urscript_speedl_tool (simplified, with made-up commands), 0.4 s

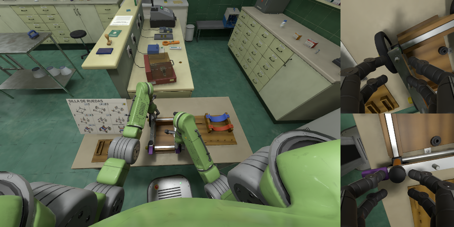R 60 676 242, 0 100 0, 14 0 99, 37, tips 18 -26 146, 18 26 146, -18 26 146, -18 -26 146. L -133 676 431, 0 100 0, 90 0 -43, 34, tips 19 25 146, 18 -25 147, -18 -24 146, -18 25 147. Base. Head -8 56. Camera 824, 0 83 56, 100 0 0

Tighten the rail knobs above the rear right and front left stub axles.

right: speedl(in_tool([-0.001, 0.000, -0.024, 0.00, 0.00, 0.00]), a=5)
right: rq_move(192)
right: set_thumb([0.000, 0.010, 0.000])
right: set_index([0.000, -0.010, 0.000])
right: set_middle([0.000, -0.011, 0.000])
right: set_ring([0.000, 0.013, 0.000])
left: speedl(in_tool([0.000, 0.000, -0.024, 0.00, 0.00, 0.00]), a=5)
left: rq_move(193)
left: set_thumb([0.000, -0.010, 0.000])
left: set_index([0.000, 0.015, 0.000])
left: set_middle([0.000, 0.013, 0.000])
left: set_ring([0.000, -0.013, 0.000])
set_base([0.000, 0.000, 0.000])
set_head([0.00, 0.00])
